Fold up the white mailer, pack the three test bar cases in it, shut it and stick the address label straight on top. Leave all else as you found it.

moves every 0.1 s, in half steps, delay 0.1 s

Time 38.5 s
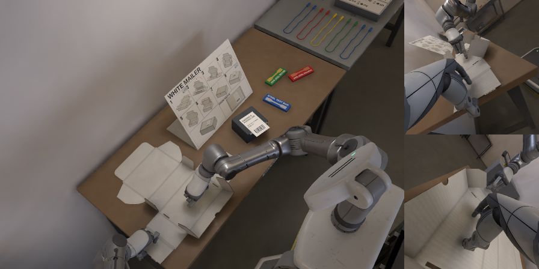C555 R472842409482597513441500419042t512510634i514589634m507547578r489544570e577804448 L429841360511598514439518423024t515479623i517425624m507452580r489457572e438751270

L515456517519502485500t502488498
L520454523526500480500t502488498
L525458530528500476500t501496500i500502500
L529472535530502475500t500497500i500503499e516564502
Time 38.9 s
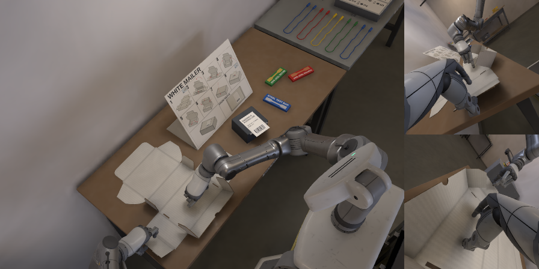C555 R472842409482597513441500419042t512510634i514589634m507547578r489544570e577804448 L431831363521594527442534426020t515475621i517425624m507453580r489457572e439753266

L528486532528500476500t500498500i501505498m500500498r500500498e520576503
L518500519519500485500t500496500i501506499r500500497e518564506
L507510508t500495500i501505499m500500497e512534504
L502514501495500504500t500494499i500505499m500500497r500499498e500510510
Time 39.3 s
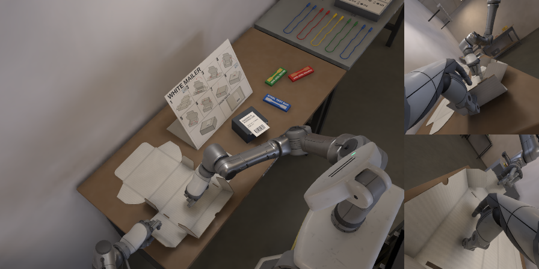C555 R472842409482597513441500419042t512510634i514590634m507547578r489544570e577804448 L436827370534584543448555434015t516473621i518430622m507452578r489457570e443765266

L497514498486500512500t500493499i500505499r500499498e494486505
L494512495482500514500t501493499i501505499
L494510495482500514500t500492499i501505499m500500499
L494510495481500515500t500492499i501506499r500500499
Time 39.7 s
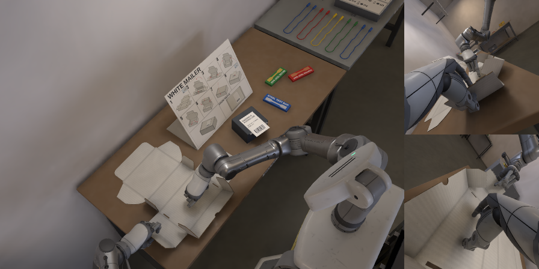C555 R472842409482597513441500419042t512510634i514590634m507547578r489544570e577804448 L435831369529589536445546431007t517467621i519436621m507452575r489456567e442763266

L492510497483498515500t501492498i501506498r500500499
L496506499490500510500t501491498i501506498m500500499
Lt501491498i501506499r500500499
Lt500491498i500505499
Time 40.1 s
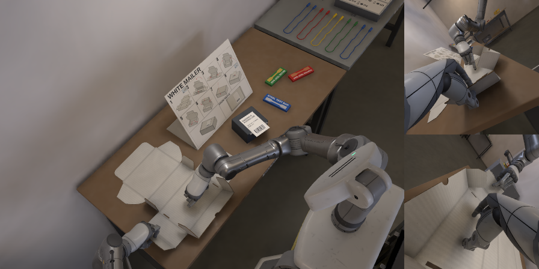C555 R472842409482597513441500419042t512510634i514590634m507547578r489544570e577804448 L433833367521594526441533426000t518462620i520443619m507452574r489456566e440758267

L503498502t501490497i501505498
Lt501488496i501507497m500500499
Lt501487496r500499499
L505500504499500502500t501487495i501508496m500501498
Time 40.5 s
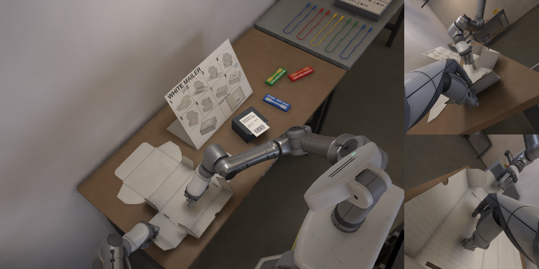C555 R472842409482597513441500419042t512510634i514590634m507547578r489544570e577804448 L433833367520595525441533426000t518460621i520445620m507452574r489456565e440758267

L507502508492500507500t501486495i502509495m500501498
L510504513483500512500t501485495i502510495r500500499
L513504515481500515500t501484494i502510494e486464525
L513500515481500515500t501483493i501510494
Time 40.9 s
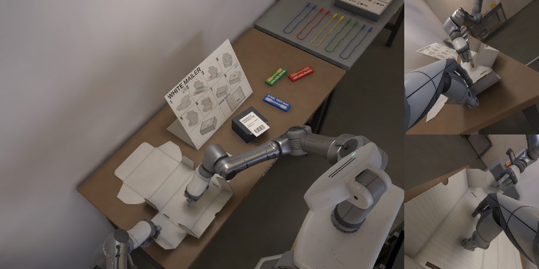C555 R472842409482597513441500419042t512510634i514589634m507547578r489544570e577804448 L434834368515597518439523424000t518461621i521446620m507452573r489455564e439756269

L510482513486498512500t502481492i502511493m500500499r500500499
L510462513491498508500t502481492m500500498
L513450515492500507500t502480492i502512493
L518446522492500507500t502479492i503513492
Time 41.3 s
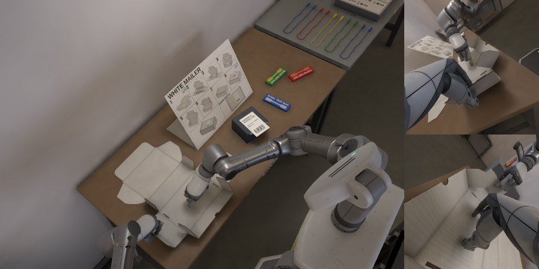C555 R472842409482597513441500419042t512510634i514590634m507547578r489544570e577804448 L436829370507599508438511422000t518460621i520446621m507451571r489455563e437747272

L525448532487500510500t502479491i503514490r500499499e489452530
L532454540483500512500t502477489i503517488m500500499e488452551
Re502510491 L538462549482500514500t502477489i504519487e489456563
L541470552482500516500t502476488
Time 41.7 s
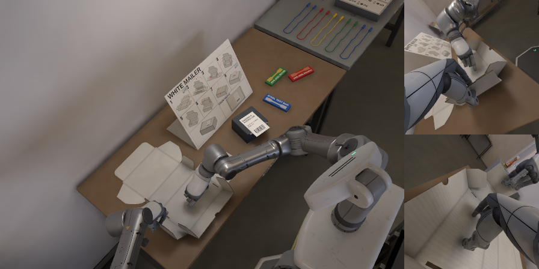C555 R472842409482597513441500419042t512511634i514590634m507547578r489544570e577803448 L441819377500600498438498422000t518459622i520445622m507452570r489454562e435738278

L541480552483500515500t502476488i504520486r500500499
L539490548486500512500t503475488i505521485m500500499
L534498544490500510500t503474487i505521484
L529502538492500507500t503473486i505522483
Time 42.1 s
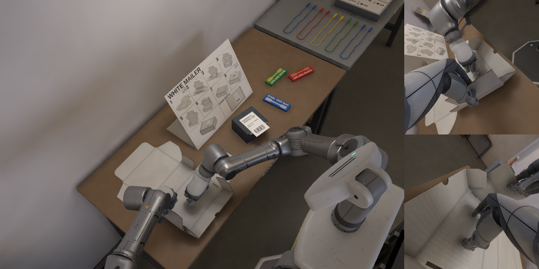C555 R472842409482597513441500419042t512510634i514590634m507547578r489544570e577804448 L449816386490598486439483423000t518459622i520445622m507451569r489454561e433732292

L518502522t503473486m500500499r500500499
L503504502t502479490i504518488
L476502469512502491500t500493497i501507496
L454502442521502483500t500501500i499500500m500500501r500500501e499514410
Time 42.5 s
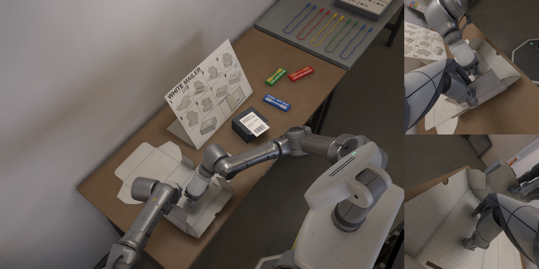C555 R472842409482597513441500419042t512511634i514590634m507547578r489544570e577804448 L451816389488598484439480423000t518459622i520445622m507451568r489454561e434732299

L453508440522500482500i500499500r500500501e502516413
L464512455521500483500t500501500
L473512466517500485500i500499500
L475510470515500487500t500502500i500497500
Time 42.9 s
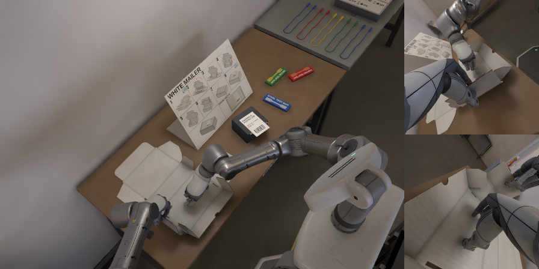C555 R472842409482597513441500419042t512510634i514590634m507547578r489544570e577804448 L443818379500600500438500422000t518461622i520444622m507451569r489454561e434735282

L480510474517500485500t499506499i499490500m500500502r500501503
L484510478517500485500t498510500i498487501r500501505
L486510482517500485500t499509500i498488501m500502508r500501506
L488504483517500485500m499502508r500501506
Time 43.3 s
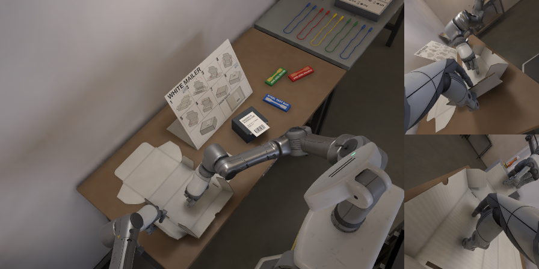C555 R472842409482597513441500419042t512510634i514590634m507547578r489544570e577804448 L439820374510599512439516423010t517469622i518433623m507451571r489455565e436742273

L489484484513500490500t500501500m499501507r500501505
L490460487506500495500m500500504r500501503
L491448488502500497500t500499500e501476486
L488450496e498472496
